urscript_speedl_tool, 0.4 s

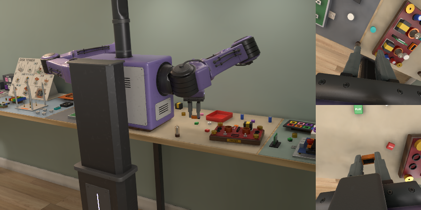R 148 519 1599, 0 100 0, 97 0 -25, 27. L -204 417 1758, 0 100 0, 97 0 -23, 32. Base. Camera 600, -1 28 96, 100 5 0

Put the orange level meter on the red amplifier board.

speedl(in_tool([0.065, 0.055, -0.012, -0.01, 0.01, -0.52]), a=5) # right
rq_move(255) # right
speedl(in_tool([0.000, 0.000, 0.000, 0.00, 0.00, 0.00]), a=5) # left
rq_move(168) # left
set_base([0.000, 0.000, 0.000])
